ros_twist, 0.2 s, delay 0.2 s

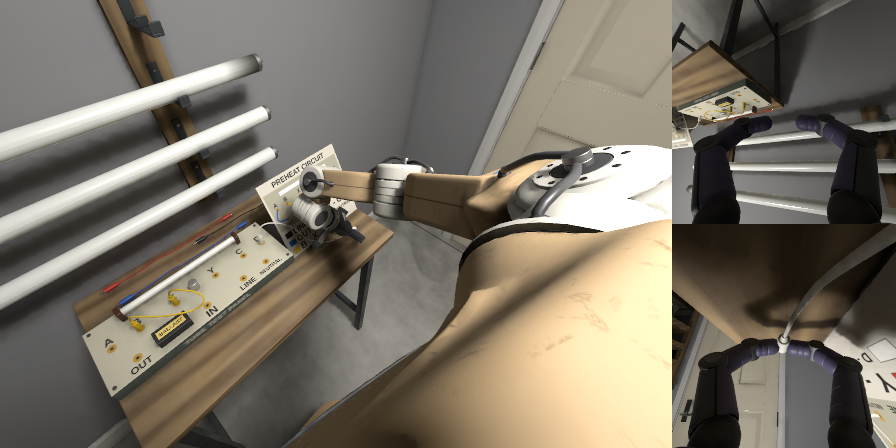R 410 -497 780, -4 -62 -79, 100 -8 2, 7, tips 0 -13 130, 0 10 130. L 344 351 988, 58 -27 -77, 42 91 0, 24, tips 0 21 130, 0 -20 131. Base. Head -47 48. Camera 71 -57 1430, 45 -49 -75, -73 -68 0

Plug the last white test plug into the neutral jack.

right_twist: {linear: {x: 0.067, y: 0.132, z: 0.103}, angular: {x: 0.09, y: -0.37, z: -0.14}}
right_gripper: {position: 0.000}
right_thumb: {thumb_x: 0.000, thumb_y: 0.000, thumb_z: 0.000}
right_index: {index_x: 0.000, index_y: 0.000, index_z: 0.000}
left_twist: {linear: {x: 0.002, y: 0.004, z: -0.002}, angular: {x: 0.00, y: 0.00, z: 0.00}}
left_gripper: {position: 0.025}
left_thumb: {thumb_x: 0.000, thumb_y: 0.000, thumb_z: 0.000}
left_index: {index_x: 0.000, index_y: 0.000, index_z: 0.000}
cmd_vel: {linear: {x: 0.000, y: 0.000}, angular: {z: 0.00}}
head: {pan: 0.00, tilt: 0.00}
